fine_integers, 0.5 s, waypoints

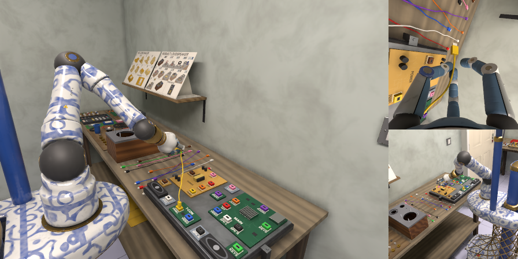R 513 125 178, 76 27 -59, 64 -16 75, 11, tips 0 -9 147, 21 12 147, -6 4 146. Base. Camera 17 -637 588, 57 75 -33, 80 -60 2
51322,12515,17798,18016,17457,11599,1125,0,-858,14680,2126,1243,14656,-639,422,14589,0,0,0

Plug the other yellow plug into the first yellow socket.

50194,12984,18129,21180,21125,14906,948,0,-771,14641,2131,1250,14651,-510,261,14576,-10,-2,1
